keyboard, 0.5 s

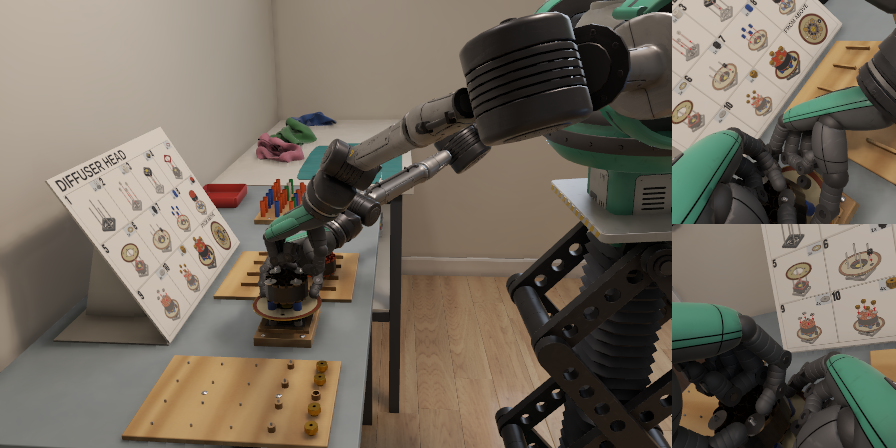R -86 417 843, -8 51 -86, -100 -1 9, 44, tips 17 6 125, 16 87 126, 6 44 72, -10 41 64, -21 39 58. L -69 388 838, 0 100 0, 86 0 -51, 5, tips 18 -32 106, 19 -60 108, 7 -44 67, -10 -40 59, -21 -40 54. Base. Camera 1296, -1 34 94, 100 2 0

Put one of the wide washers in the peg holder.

R> x1 L> r13 x3 middle 0 0 -1 ring -1 -1 -1 little 0 -1 -1
